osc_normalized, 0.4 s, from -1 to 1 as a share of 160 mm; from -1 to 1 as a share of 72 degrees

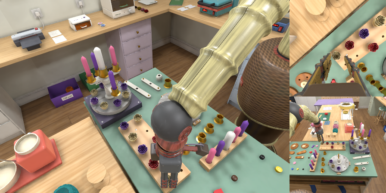R 493 603 89, 0 -1 -100, 24 -97 1, 49. Camera 468 812 639, 25 -67 -70, -96 -28 -7

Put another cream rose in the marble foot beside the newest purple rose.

[0.006, 0.035, -0.192, 0.000, 0.000, 0.000, 0.26]
